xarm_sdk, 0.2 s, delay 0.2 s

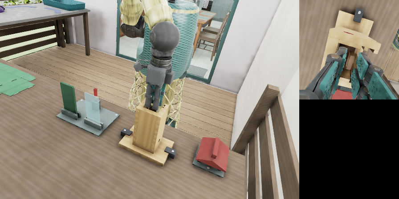R 742 46 1030, 0 0 -100, -97 24 0, 20. Camera 1294 88 1413, -82 -9 -56, -19 97 12
arm.set_servo_cartesian([742.1, 46.3, 1029.7, -179.8, -0.2, -104.1])
arm.set_gripper_position(149)

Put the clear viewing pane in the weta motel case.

arm.set_servo_cartesian([735.5, 2.7, 1064.0, -180.2, -0.1, -104.1])
arm.set_gripper_position(263)
